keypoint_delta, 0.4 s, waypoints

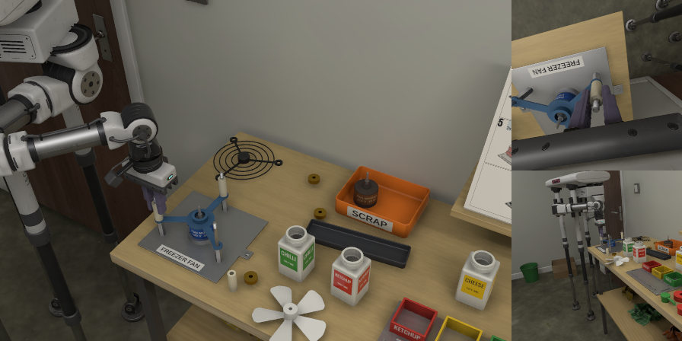R -260 907 969, 0 100 0, -84 0 54, 17. Base. Camera 998, -3 64 76, 100 5 0

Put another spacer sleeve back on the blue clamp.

R500500500513501492487501508 B500500500
